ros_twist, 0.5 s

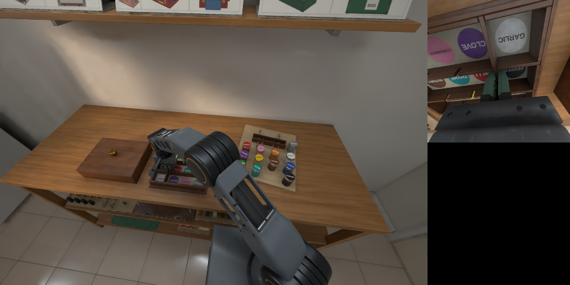R 410 437 922, -1 0 -100, 0 100 0, 4. Base. Camera 18 176 1569, 66 8 -75, 13 -99 0

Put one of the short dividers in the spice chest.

twist: {linear: {x: 0.000, y: 0.000, z: -0.001}, angular: {x: 0.00, y: 0.00, z: 0.00}}
gripper: {position: 0.014}
cmd_vel: {linear: {x: 0.000, y: 0.000}, angular: {z: 0.000}}
